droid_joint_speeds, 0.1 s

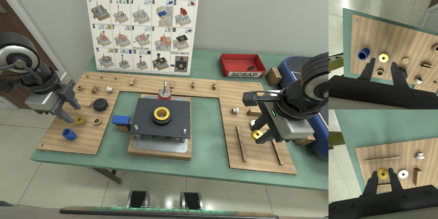R joints 98 73 -111 137 -98 79 -28, 294 -255 65, 0 0 -100, 100 4 0, 28. L joints 97 72 -110 122 -95 77 -44, 354 295 57, 0 0 -100, 100 -7 0, 41. Torso joints 379. Base. Head 2 55. Camera 112 2 433, 57 2 -82, 3 -100 0

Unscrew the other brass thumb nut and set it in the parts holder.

[-0.28, 0.13, -0.09, -0.24, -0.21, -0.18, 0.75, 1.00, 0.00, 0.00, 0.00, -0.01, 0.00, 0.00, -0.01, 0.62, 0.000, 0.000, 0.000, 0.00, 0.00, 0.00]
